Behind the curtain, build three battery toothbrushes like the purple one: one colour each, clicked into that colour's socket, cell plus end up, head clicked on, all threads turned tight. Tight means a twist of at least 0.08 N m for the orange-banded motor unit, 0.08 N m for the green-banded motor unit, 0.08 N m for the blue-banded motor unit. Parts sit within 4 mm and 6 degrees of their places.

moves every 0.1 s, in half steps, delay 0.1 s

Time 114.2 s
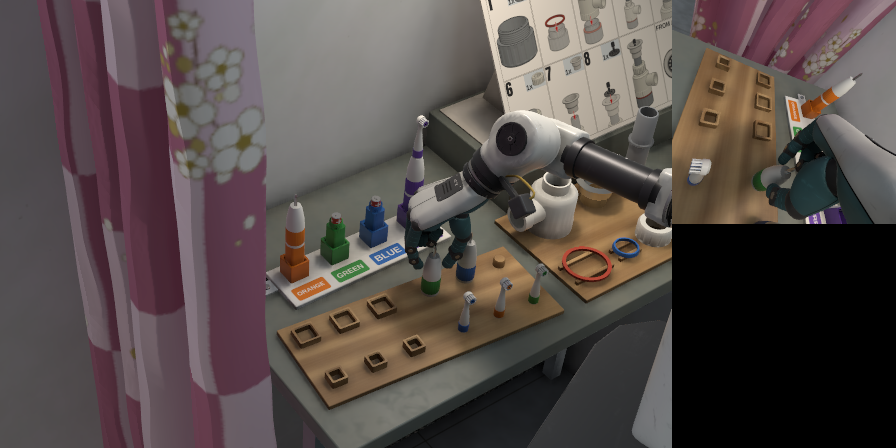C541 R540763533501600500400501493013t515526624i515566626m506544574r490540566l478539560e625709492

Rt499504500i500494500
Rt499500500i500498500
Rt501504499i501495498r500500499l501500499
Rt501509497i501491496m500500497r500500497l501500497
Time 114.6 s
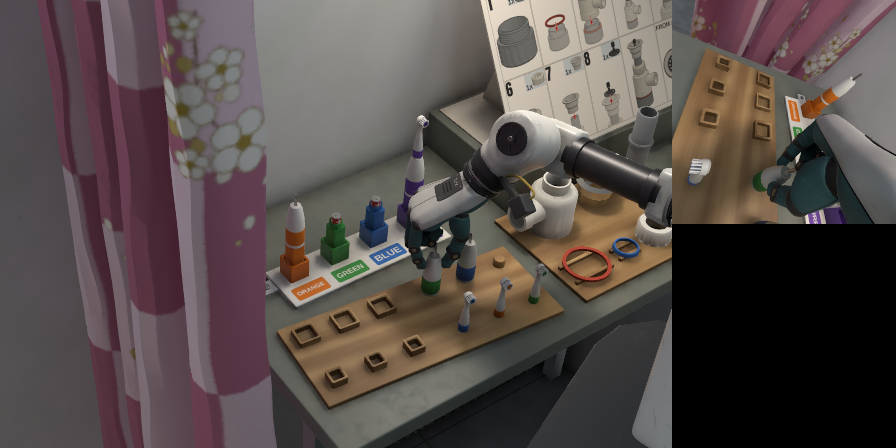C541 R540763533501600500400501493010t515528625i515562626m506544574r490540566l478539560e625709492

Rt502512496i502489496
R499490497m500500497r500500497l501500497
R499474497m500500497r500500497l501500498
R493458500m500500497r500500497l501500498
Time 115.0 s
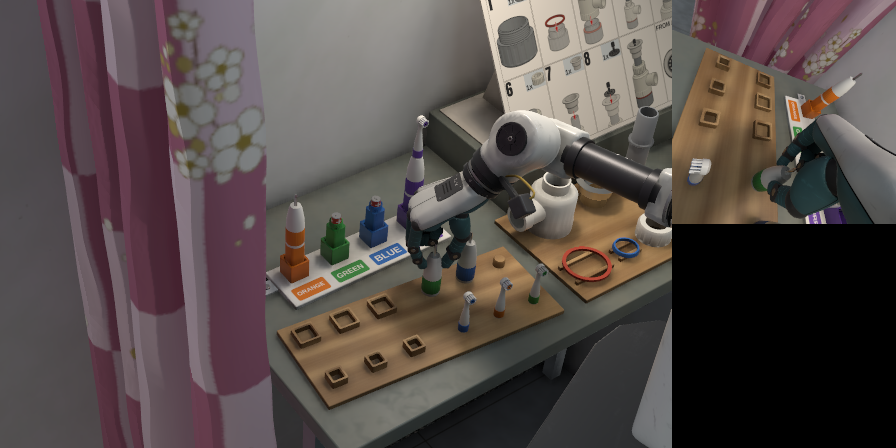C541 R540763533501600500400501493008t515529624i516560625m506544571r490540563l479539557e626709492

R484448506500498500500t501511498m500500497r500500497l500500498
R468442512500494500500
R451438522500492500500m500500497r500501497l500500498
R436440527500492500500
